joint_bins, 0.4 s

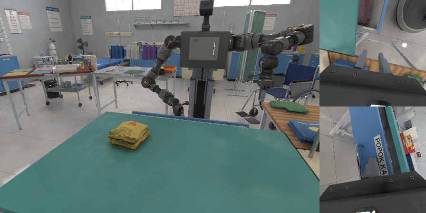R joints 11 33 -74 101 26 -16 -47, 429 -70 712, 73 58 -36, 44 0 90, 0. L joints 107 54 -117 117 -72 -1 61, 461 370 927, 7 0 -100, -100 0 -7, 33. Torso joints 732. Base. Camera 1576 63 1277, -89 -25 -37, -27 96 0

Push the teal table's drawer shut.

142 125 129 115 117 130 142 0 128 128 128 128 128 128 128 76 128 128 128 128
